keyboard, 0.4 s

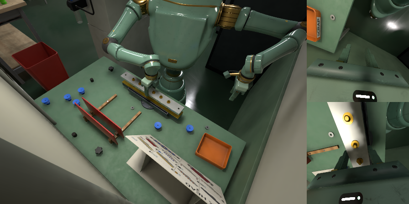R -3 693 578, -3 100 0, 62 2 78, 56. L 434 627 502, 0 100 0, 39 0 92, 42. Base. Camera 1657, 2 81 58, 100 -2 0

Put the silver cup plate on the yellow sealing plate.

R> d3 f4 w3 x10
